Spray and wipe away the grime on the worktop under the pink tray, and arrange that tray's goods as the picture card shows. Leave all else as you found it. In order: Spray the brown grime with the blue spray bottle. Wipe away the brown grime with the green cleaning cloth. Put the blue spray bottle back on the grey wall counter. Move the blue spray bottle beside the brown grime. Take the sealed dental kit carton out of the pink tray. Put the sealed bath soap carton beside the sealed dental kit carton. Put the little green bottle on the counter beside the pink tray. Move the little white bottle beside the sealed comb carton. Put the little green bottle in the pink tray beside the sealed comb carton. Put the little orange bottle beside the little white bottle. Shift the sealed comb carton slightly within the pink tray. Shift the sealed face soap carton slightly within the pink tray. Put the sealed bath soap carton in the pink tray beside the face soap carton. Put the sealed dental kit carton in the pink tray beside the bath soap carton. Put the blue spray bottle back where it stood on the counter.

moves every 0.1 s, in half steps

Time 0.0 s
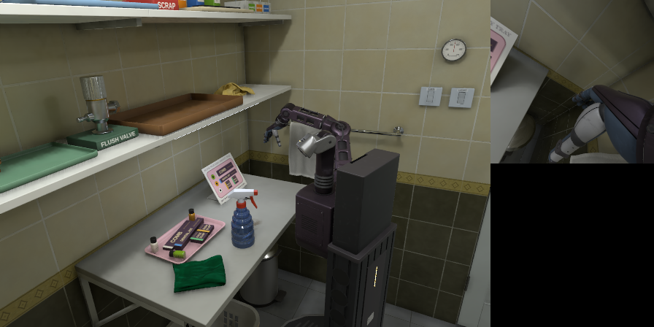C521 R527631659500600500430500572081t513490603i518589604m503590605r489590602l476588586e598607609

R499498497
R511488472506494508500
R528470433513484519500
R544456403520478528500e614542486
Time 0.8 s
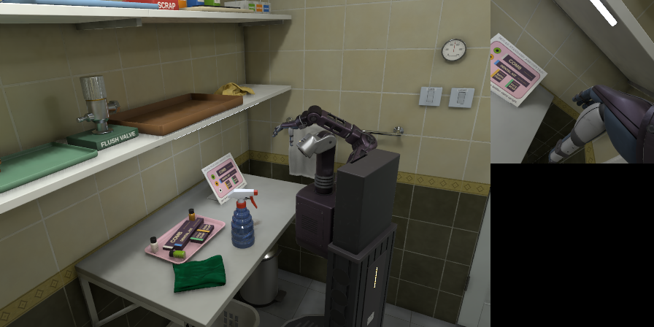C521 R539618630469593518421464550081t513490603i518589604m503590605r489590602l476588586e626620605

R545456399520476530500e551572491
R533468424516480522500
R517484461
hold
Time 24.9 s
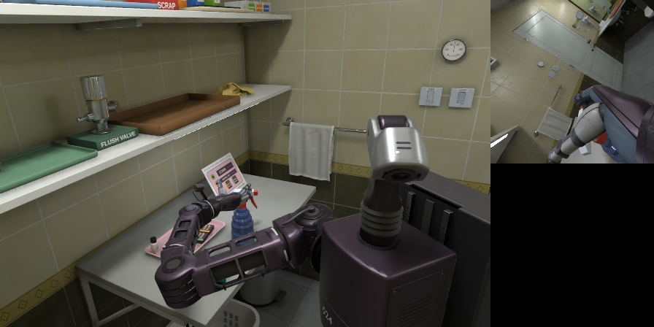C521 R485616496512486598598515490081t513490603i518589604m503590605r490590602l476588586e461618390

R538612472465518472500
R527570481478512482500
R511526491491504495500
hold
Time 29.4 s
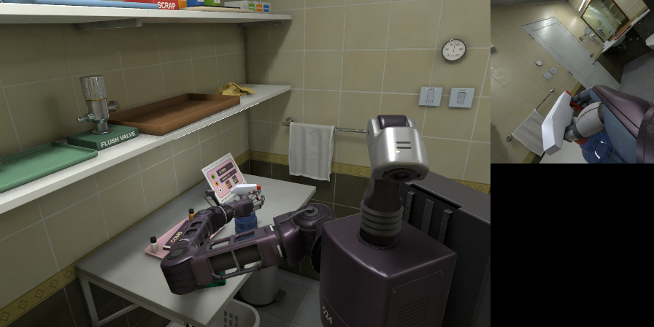C521 R495627508520500598598500480056t511516607i522579607m503590605r490590602l473558594e460621404

hold
hold
hold
hold
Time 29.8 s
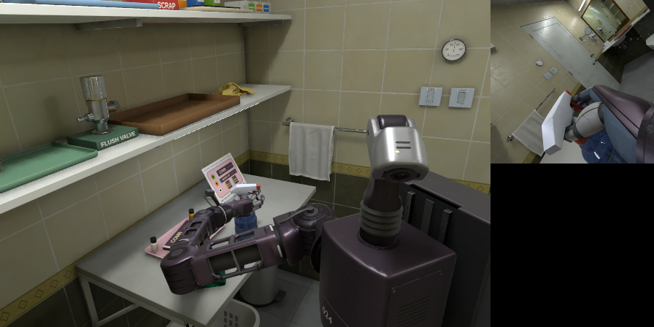C521 R495627508520500598598500480056t511516607i522579607m503590605r490590602l473558594e460621404

R501466498l505489498
R500436500
R493424502499500504500
R480434508498498512500l503491497
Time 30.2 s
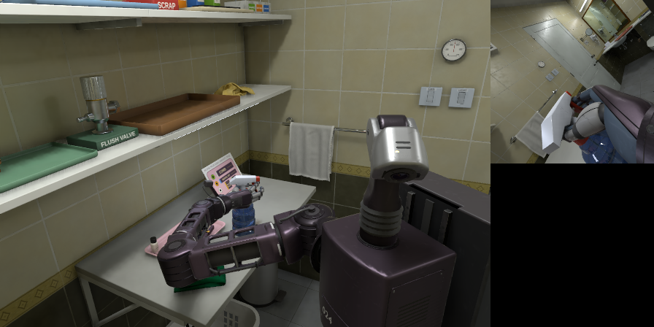C521 R494617508520500598598501480056t512516607i521578607m503590605r490590602l476550593e458615404

R460464519497496528500t502511499i499491501l504491496
R445496526497494543500l504490496
R433516533494490553500
R428526534493490554500
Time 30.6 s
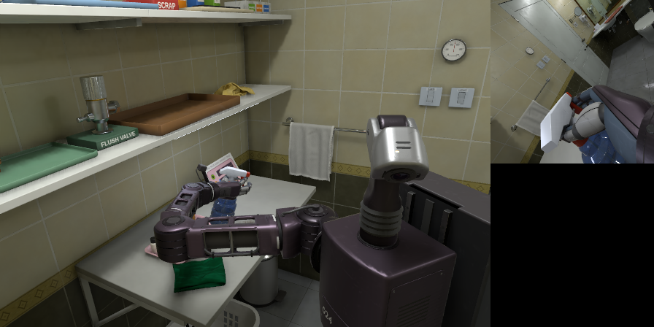C521 R483615513515508599595526484055t513515607i521576608m503590605r490590602l476547591e457601408

R428530534495490555500
R428530535495490555500
R427530537494490557500l504495497
R425530537492490556500
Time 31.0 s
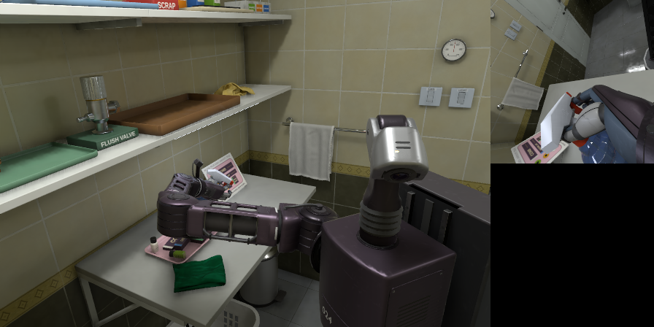C521 R468622521504516599580559487055t513515607i521575608m503590605r490590602l476547591e458591416

R428530535493490554500l505493496
R431528532494490553500t502512499l505490495
R458516520497492535500t503512499l506487494
R486504506l505486493
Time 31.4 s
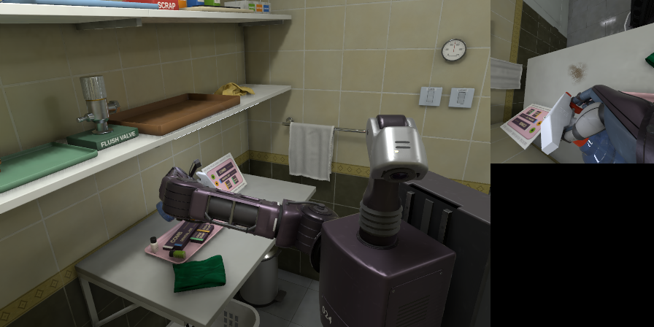C521 R454627527493519598559580488055t513515607i521575608m503590605r490590602l478548591e460586425

hold
hold
R503498497
R503498499499500504500
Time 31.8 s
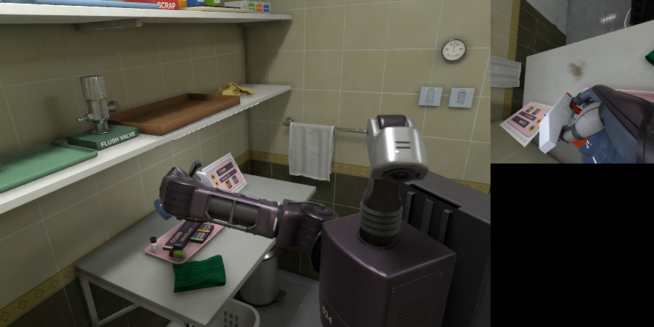C521 R454628528492519598557581489056t515514607i521575608m503590605r490590602l478545590e460586425

hold
hold
hold
hold
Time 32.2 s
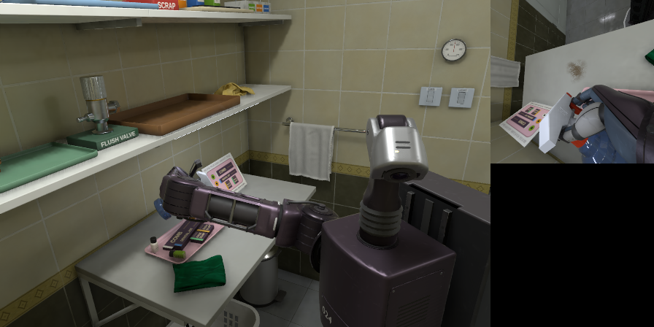C521 R454628528492519598556582489056t515514607i521575608m503590605r490590602l478545590e460586425

R507498498
R532498504e506480513
R556498510
R548498509
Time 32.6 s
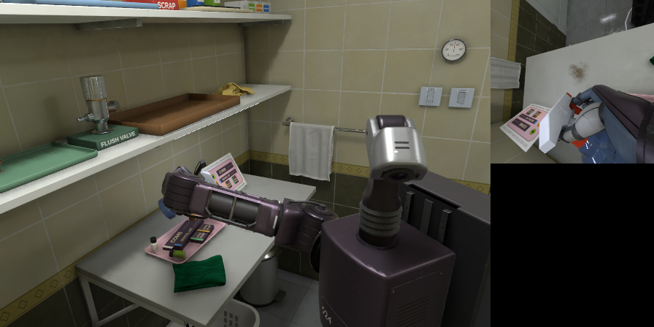C521 R459628529492519598556582489056t515514607i521575608m503590605r490590602l478545590e461582426

R522496503
Rl501499500
Rl502499500
hold
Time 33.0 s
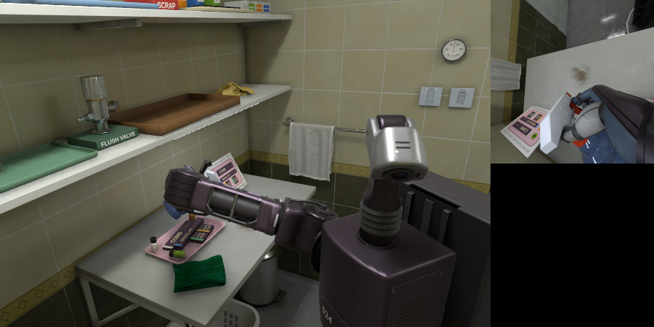C521 R461628530492519598556582489055t513515607i521575608m503590605r490590602l478548591e461581427

Rt503512499i499493501l504493498
Rt505511499l504488496
R503496497i498491501l505485493
hold
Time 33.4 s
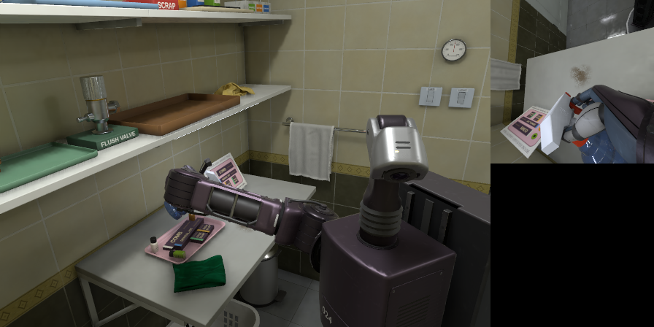C521 R461628530492519598557582489056t515514607i522576608m503590605r490590602l479546591e461581426

R503496499
hold
hold
hold
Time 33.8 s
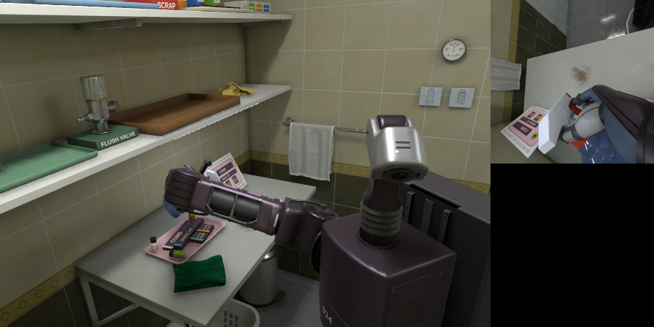C521 R461628530492519598556582489056t516513607i521575608m503590605r490590602l479544590e461581427

Rm500488500r500490501l499500500
Rm500479501r499479503l498500500
Rm499482502r498479502l498500500
Rt504512499m500480497r498479500l500495498
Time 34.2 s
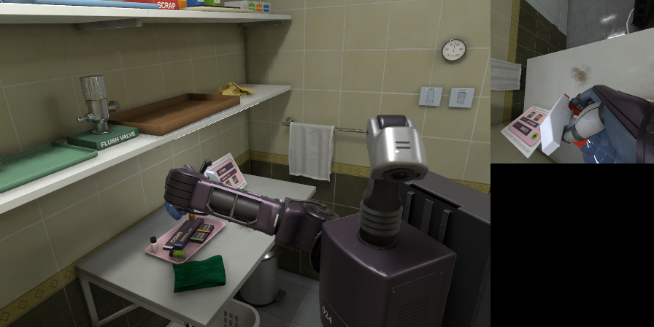C521 R462628530492519598556582489047t514514607i521573608m503574607r488577604l477547591e461581427

Rm500480496r500480499l502493497
Rt504513499m501481495r501480498l505491495
Ri500496500m502481494r501480496l506490495
Rt500515499m502481493r501481495l505491495
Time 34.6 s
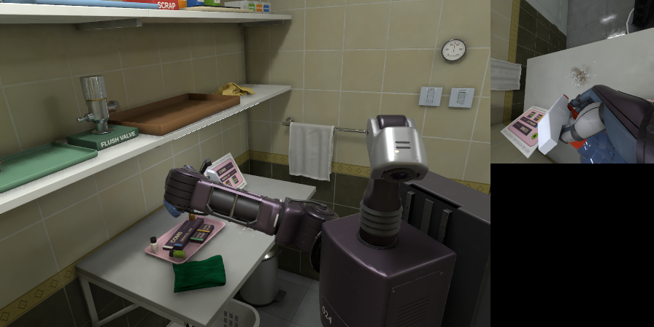C521 R462628530492519598556582489043t518511607i520569609m503564605r487563604l479543589e461581427

Ri501499500m502482493r502481494l504492496
Ri500494500m501482492r503482493l503495498
Rl501499500
hold
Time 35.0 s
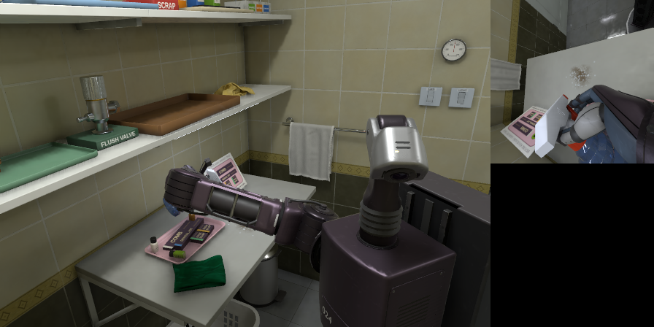C521 R462628530492519598556582489043t519507607i521565609m505560604r487558602l482540588e461581427

Rl496504502
Ri500496500l494507502
Ri500495500m501510500r499511500l492510502
Ri500494499m501517501r499520501l498502501
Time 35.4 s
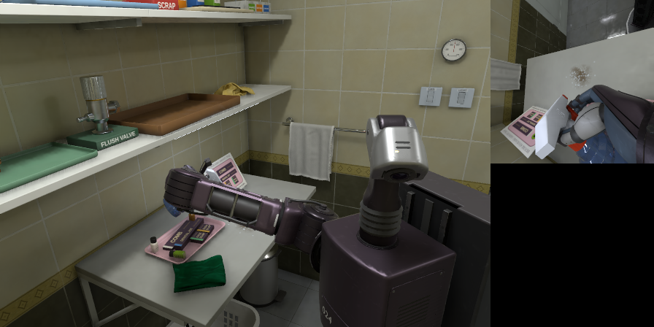C521 R462628530492519598556582489043t518507607i521564609m506561604r487560602l476547590e461581427

Rt500520499i500492499m502520502r500520501l502498500
Rt508515499i498486499m503520499r500520497l505492498
Rt509512499m502521497r499520494l506489496
Rm501513497r496520493l506488495
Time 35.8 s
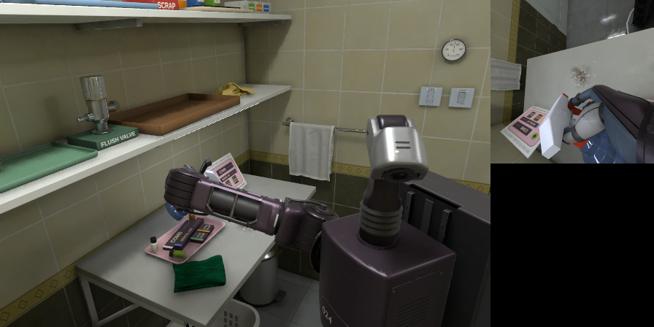C521 R462628530492519598556582489054t515512607i523569608m509588604r487590601l478546591e461581427

Rm500503499r498506499l506487493
Rt504514500m499497501r499495503l505489493
hold
hold
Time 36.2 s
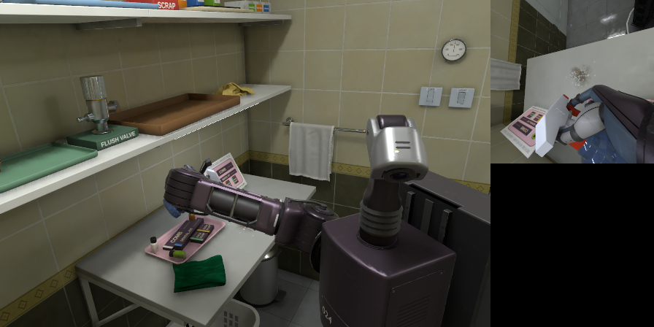C521 R462628530492519598556582489058t520508607i522567609m508591604r485594601l482541588e461581427

hold
hold
hold
hold
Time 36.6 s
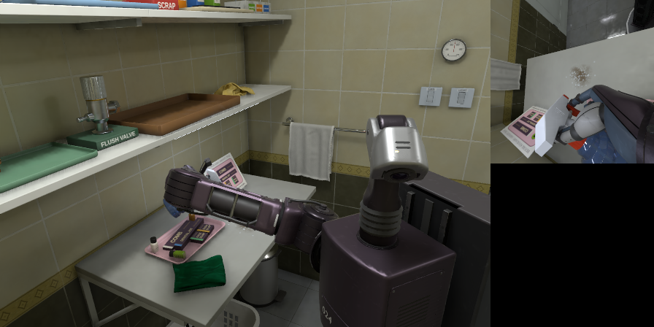C521 R462628530492519598556582489058t520508607i522567609m508590604r485592601l483541588e461581427

hold
R475490473513484494500
R446484447525470483500
R428480430533462477500
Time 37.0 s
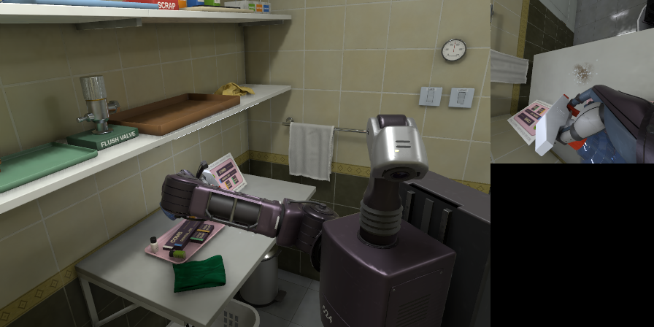C521 R456626525483512598562579502058t520508607i522567609m508590604r485592601l483541588e459584419

R429480433535462478500
R432480438535462478500
R433480441532462479500
R431480440532462479500
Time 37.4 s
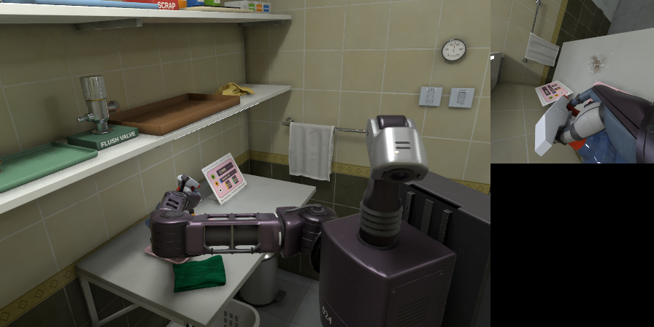C521 R442623513461495592569565533058t520508607i522567609m508590604r485592601l483541587e457597400

R432480438533462477500
R432480438533462477500
R433478441532462479500
R433478441534464479500
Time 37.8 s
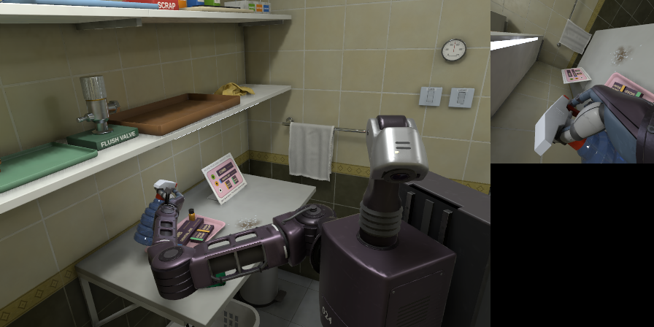C521 R425618499433483572563538567058t520508607i521567609m508590604r485592601l483540587e460612388

R433478441535462478500
R431478440533462477500
R432476442533462477500
R431478442533462477500
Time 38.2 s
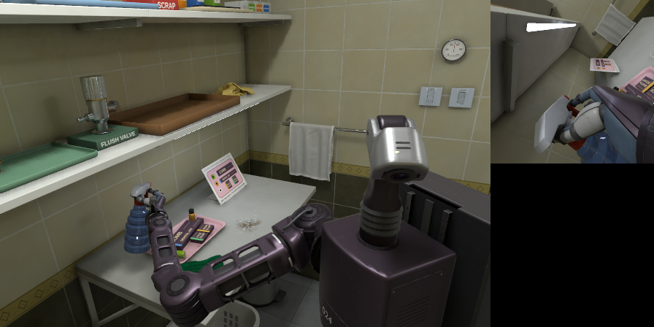C521 R410614486414482547546510588058t521508607i521567609m508590604r485592601l483539587e465625384

R436484446532464479500
R454508460524472485500
R474536477513484492500r500497501l497508504
R490556491l496514505
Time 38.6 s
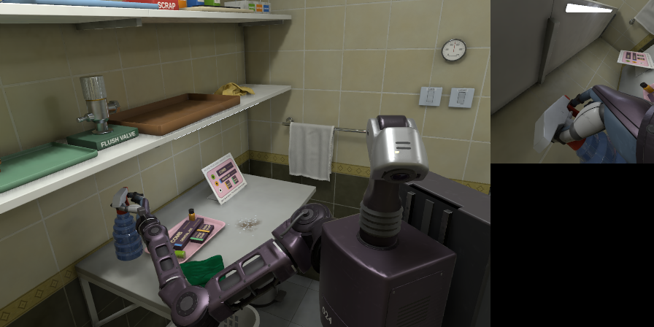C521 R399616477405486527528490595058t521508607i521567609m508590604r485592601l482540587e469636387

R499564496l494515505
R503566499500500500500t504515500i498484499l494506502
R504562499l498496499
R504544499l501492498
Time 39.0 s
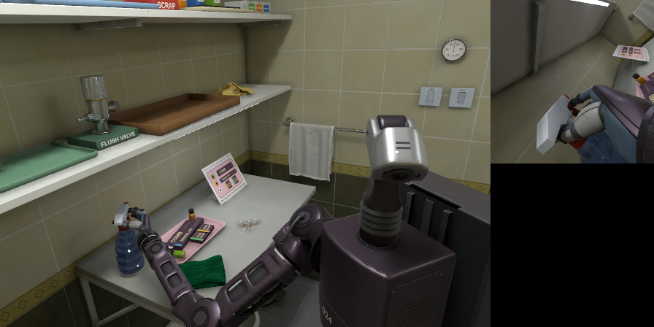C521 R398628476404487526528489596058t519509607i521569609m508590604r485590602l476552592e475648392

R504524499
R503508499501498498500
hold
hold
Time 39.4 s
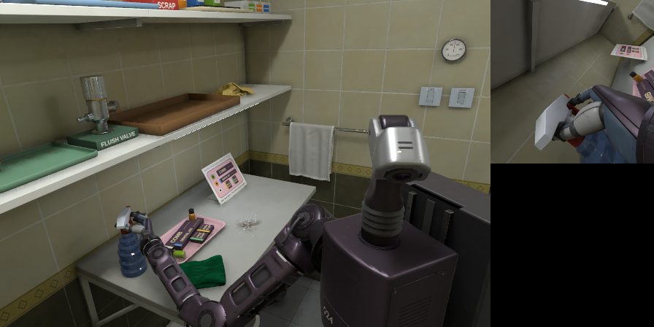C521 R399632477404487526527489596058t523510607i522571608m508590604r485590602l478545590e477651393

Rt498494500i500504500m496509500r504508497l499508502
Rt497490499i501509499m496511499r503512495l499517502
Rt496487497i503519495m496511498l500518502
Rt496489497i503518495m498506498l502518499
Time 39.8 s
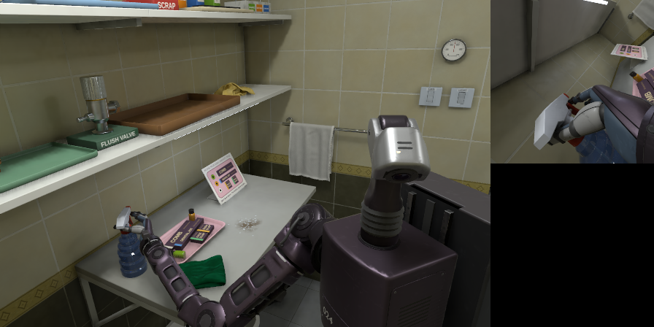C521 R399633477404487525527489596075t523503607i523579607m504601603r488600598l477560593e477651393

Rt496490497i501515495l501518497
R501504496t493492498i499511496l499518496
Rt492504501i498505498l498517495
Rt489507501l497515493
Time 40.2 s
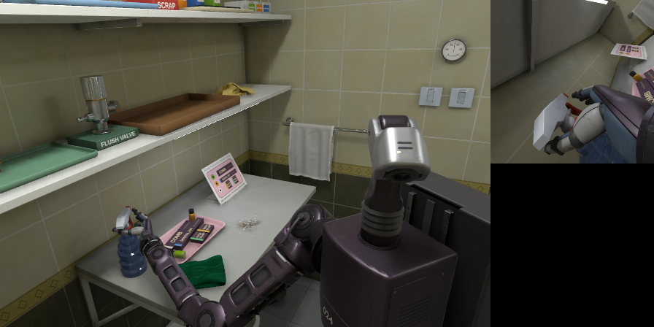C521 R399633476404487525527489596081t519495604i523595602m503603602r488601597l476582589e477651393

Rt497503501i498504498l497512493
Rt501495499i498505497
Rt503491499i497505497
Rt502492499
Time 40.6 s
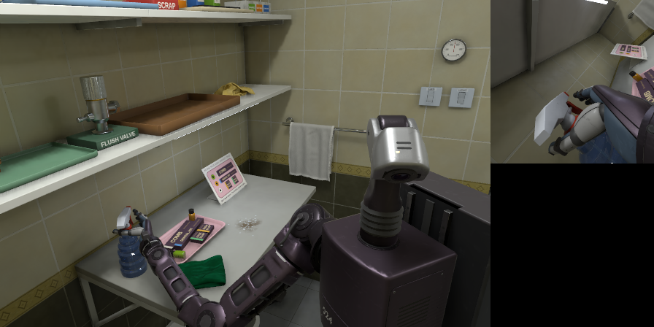C521 R399633476404487525527489596081t517495605i521597601m503603602r488601597l474593582e477651393

Rt501495499
R512500495
R530502491i500504498
R547504486t500499500
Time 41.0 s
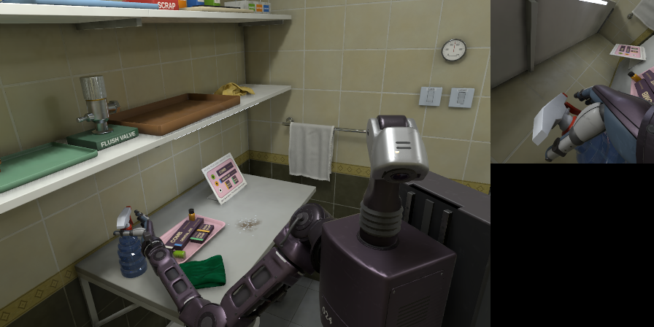C521 R401634476404487525527489596081t518490603i519598600m503603602r488601597l474594582e478652391

R556504484
R562506482
R567506482
R554504484
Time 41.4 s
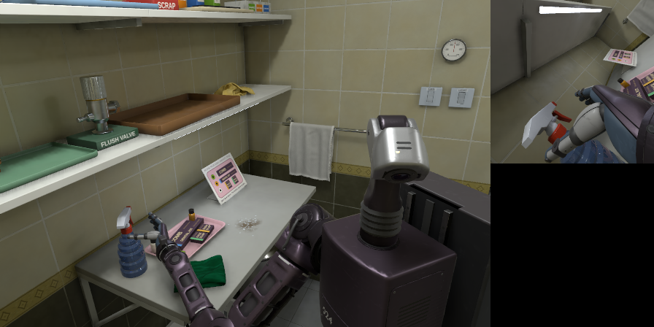C521 R413635472404488525527489596081t518489603i519601599m503603602r488601597l474594582e485655384

R530502493
hold
hold
R501498498
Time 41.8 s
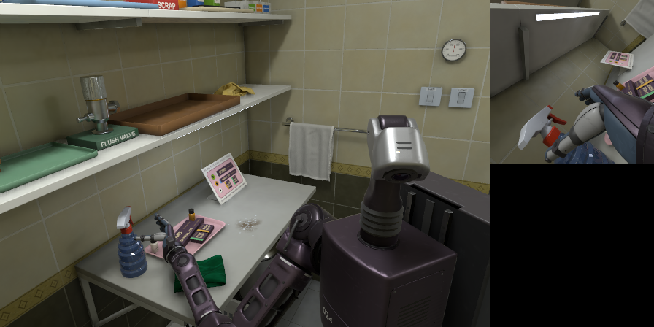C521 R417636472404487525527489596081t518489603i519601599m503603602r488601597l474594582e487656382

B499499500
B496495495
B490487486
B482478475
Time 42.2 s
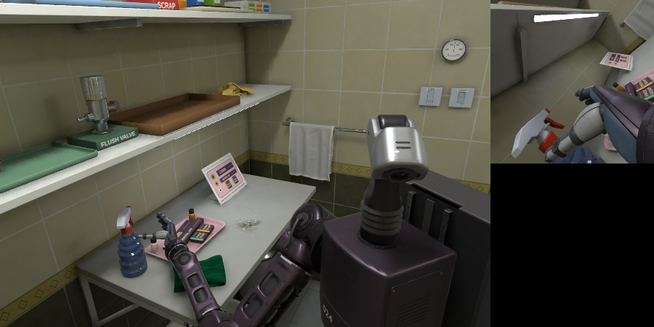C521 R419635476405487527528488595081t518489603i519601599m503603602r488601597l474594582e488656387

B475469466
B469462459
B464456453
B459452447
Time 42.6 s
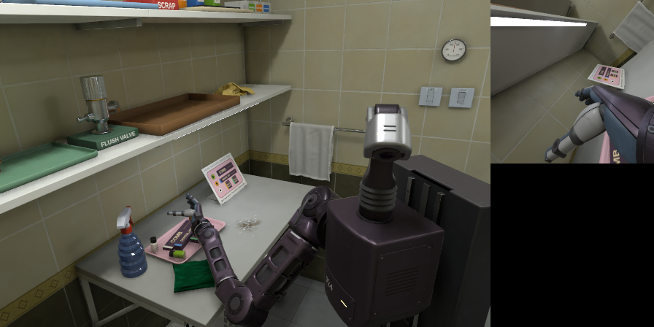C521 R435635507408487536538489592081t518489603i519601599m503603602r488601597l474594582e495656414

B457450444
B456450443
B457450444
B459453447
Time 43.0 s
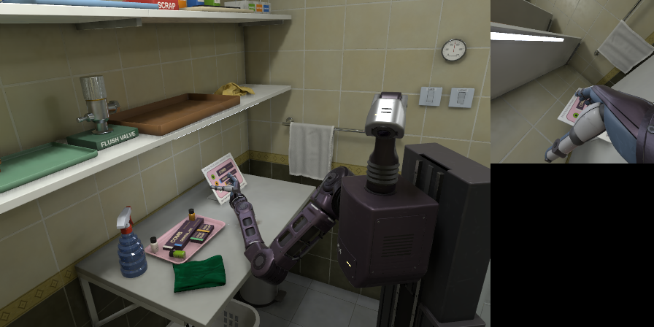C521 R468636553415487551552489585081t518489603i519601599m503603602r488601597l474594582e513656452

B464457452
B469464459
B476471467
B483479477
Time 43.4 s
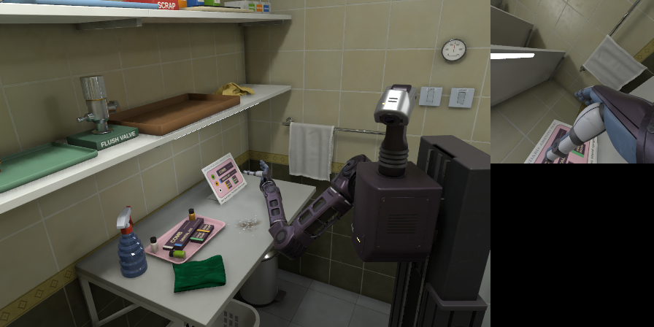C521 R500636586423487562563489577081t518489603i519601599m503603602r488601597l474594582e529656477

B491488487
hold
hold
hold
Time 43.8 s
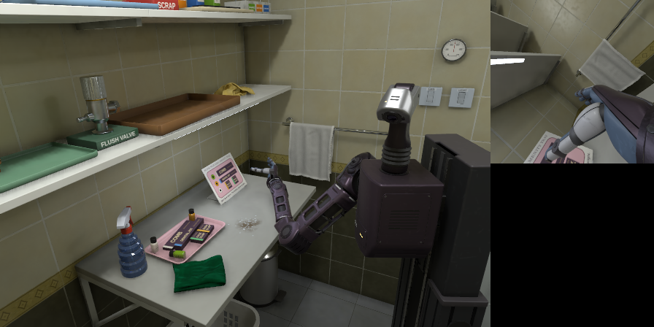C521 R509635593425487564566489575081t518489603i519601599m503603602r488601597l474594582e533656482

R502500501500502500500
R503500503
hold
hold
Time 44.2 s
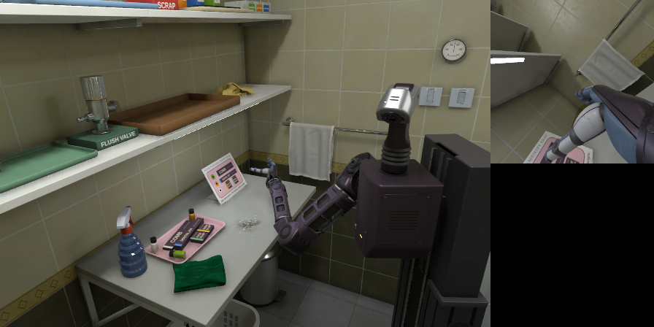C521 R508636593425487565566489574081t518489603i519601599m503603602r488601597l474594582e532656482

hold
R463464478511484493500e510510501
R426430457521470488500e523522507
R408418445526462483500e533530521
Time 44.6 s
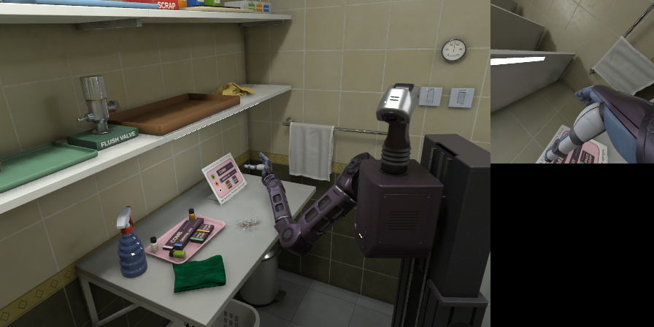C521 R498627587417486553555478580081t518489603i519601599m503603602r488601597l474594582e534658482

R407426443527462481500e540534538
R407434436528462480500e546534553
R408440428528462480500e544528558
R411448419528460478500e537520560
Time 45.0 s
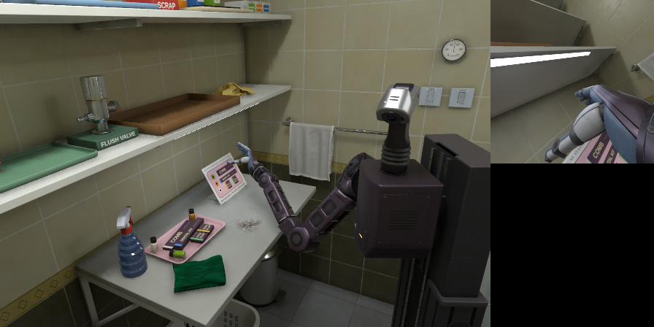C521 R479614574404492528529456585081t518489603i519601599m503603602r488601597l474594582e542663491

R415456412531460476500e528510557
R418464402531460474500e524504556
R423474395534462473500
R431484389534462473500
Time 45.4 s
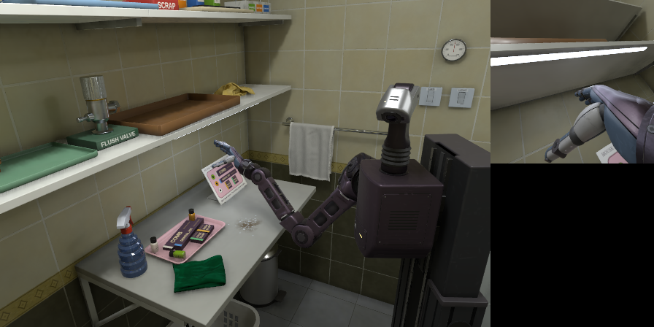C521 R462608553400506502497435576081t518489603i519601599m503603602r488601597l474594582e546664501

R438494387534462473500
R444504381535462471500
R449514378535462471500
R459524380535462471500
